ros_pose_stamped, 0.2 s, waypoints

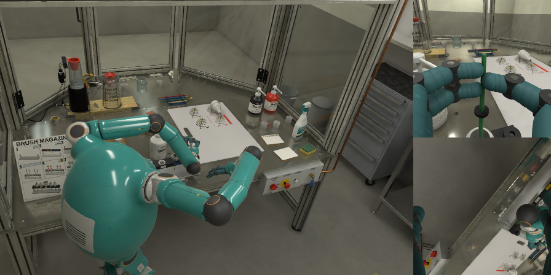R 244 -380 343, 4 41 -91, -20 90 39, 126, tips 0 -75 146, 12 74 147, -12 74 147. L 525 9 234, 73 69 2, 69 -72 -2, 0, tips 0 9 129, 12 -7 130, -12 -7 130. Base. Camera -732 -820 1334, 71 40 -58, 56 -82 11
right_pose: {position: {x: 0.2436, y: -0.3803, z: 0.3427}, orientation: {x: -0.094, y: 0.973, z: 0.205, w: 0.042}}
right_gripper: {position: 0.1261}
right_thumb: {thumb_x: 0.0000, thumb_y: -0.0749, thumb_z: 0.1456}
right_index: {index_x: 0.0115, index_y: 0.0737, index_z: 0.1467}
right_middle: {middle_x: -0.0115, middle_y: 0.0737, middle_z: 0.1467}
left_pose: {position: {x: 0.5251, y: 0.0092, z: 0.2343}, orientation: {x: -0.652, y: -0.253, z: -0.661, w: 0.272}}
left_gripper: {position: 0.0000}
left_thumb: {thumb_x: 0.0000, thumb_y: 0.0089, thumb_z: 0.1293}
left_index: {index_x: 0.0115, index_y: -0.0068, index_z: 0.1303}
left_middle: {middle_x: -0.0115, middle_y: -0.0069, middle_z: 0.1300}
base: {forward: 0.0000, left: 0.0000, turn_left: 0.000}

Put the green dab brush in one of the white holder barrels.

right_pose: {position: {x: 0.2437, y: -0.3803, z: 0.3426}, orientation: {x: -0.094, y: 0.973, z: 0.206, w: 0.042}}
right_index: {index_x: 0.0115, index_y: 0.0736, index_z: 0.1468}
right_middle: {middle_x: -0.0115, middle_y: 0.0736, middle_z: 0.1468}
left_pose: {position: {x: 0.5254, y: 0.0082, z: 0.2063}, orientation: {x: -0.653, y: -0.252, z: -0.661, w: 0.271}}
left_thumb: {thumb_x: 0.0000, thumb_y: 0.0048, thumb_z: 0.1267}
left_index: {index_x: 0.0115, index_y: -0.0038, index_z: 0.1284}
left_middle: {middle_x: -0.0115, middle_y: -0.0034, middle_z: 0.1282}
base: {forward: 0.0000, left: 0.0001, turn_left: 0.000}
